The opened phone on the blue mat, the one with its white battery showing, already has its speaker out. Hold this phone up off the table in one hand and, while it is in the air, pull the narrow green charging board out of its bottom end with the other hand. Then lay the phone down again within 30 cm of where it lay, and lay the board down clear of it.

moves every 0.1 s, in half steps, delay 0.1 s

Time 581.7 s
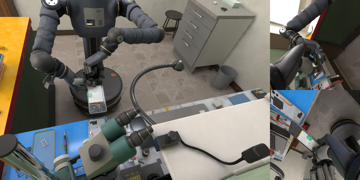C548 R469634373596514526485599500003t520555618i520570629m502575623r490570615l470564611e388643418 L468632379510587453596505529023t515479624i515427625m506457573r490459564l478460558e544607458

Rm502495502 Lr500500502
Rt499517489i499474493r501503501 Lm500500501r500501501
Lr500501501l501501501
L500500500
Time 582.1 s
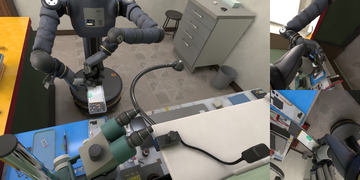C548 R469634373596514526485599500001t520555618i521570629m504572626r491569616l470564611e388643418 L468632379510587453596505529023t515479624i515427625m506457574r490460566l478461560e544607458

Rt499518488i500477494r500497499
hold
Ri499477494
Rt498517489i498474493m500499500r500502500
L500494503
Rt499518488i500477494r500498499 L497490506
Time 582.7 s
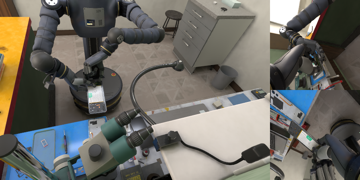C548 R469634373596514526485599500001t520555618i520570629m504571626r491569615l470564611e388643418 L468632379510587453596505529023t515479624i515427625m506457574r490460566l479461560e544606458

Rt500518488i500477494 L499492504
L500496503
Rt499517489i499474493r501502501
hold
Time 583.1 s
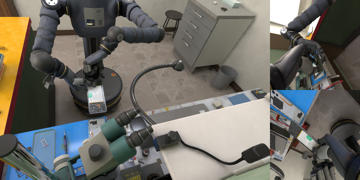C548 R469634373596514526485599500000t520555618i521570629m504570626r491568615l470564611e388643418 L467630379510587453596505529023t515479624i515427625m506457574r490460566l479461560e544606458

Rt498517489
Rt499518488i499477494r500497499 Lt500498500i503497500
Li506491500
Ri500477494 Li505492500
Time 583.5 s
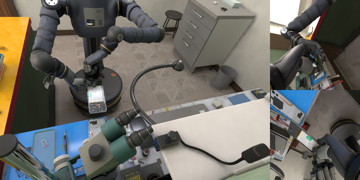C548 R469634373596514526485599500001t520555618i520570629m504570626r491568615l470564611e388643418 L467630379510587453596505529023t515479624i517425625m506457574r490460566l479461560e544606458

Rt499517489i500474493r500502500
Rr500504501
Ri499474492
Rt500518488i499477494r500497499
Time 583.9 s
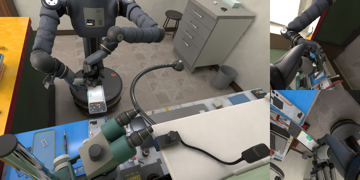C548 R469634373596514526485599500001t520555618i521570629m504571626r491570616l470564611e388643418 L467630379510587453596505529025t515478624i521418625m506457574r490460566l479461560e544606458

hold
Ri500477494
Rt499518488
Rt499517489i500474493r501503501
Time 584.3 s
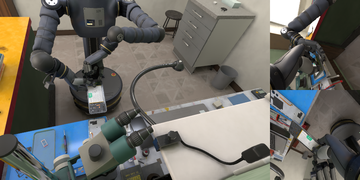C548 R469634373596514526485599500000t520555618i521570629m504570626r491568615l470564611e388643418 L467630379510587453596505529025t515478624i521418625m506457574r490460566l479461560e544606458

Rt498517489
hold
Ri498474492m499499499r500501500
Ri498473492m499498499r500502500
